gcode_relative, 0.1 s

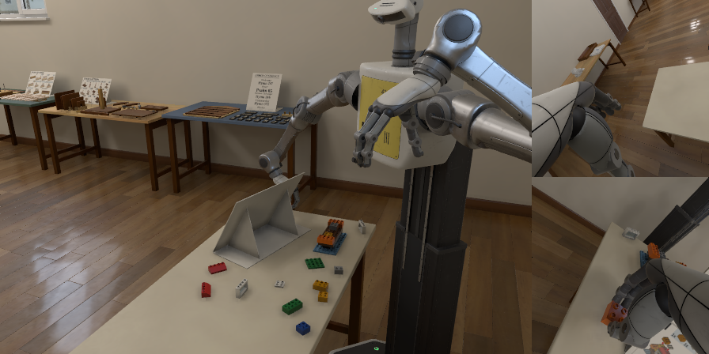R 122 -682 58, 0 -1 -100, -55 83 -1, 26, tips 15 29 134, 25 71 135, 7 71 135, -11 45 62. L 402 448 667, 0 0 -100, -100 0 0, 104, tips 9 10 133, 25 -112 135, 6 -113 135, -11 -113 131. Base. Camera 885 1118 917, -32 -88 -34, -94 34 -2

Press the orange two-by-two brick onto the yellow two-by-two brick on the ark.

T1 G91 G1 X0.0 Y0.0 Z0.0 A0.0 B0.0 C0.0 S10.8
T1 M100 (middle) -0.2 0.9 0.9
T1 M100 (ring) 0.0 1.4 -0.1
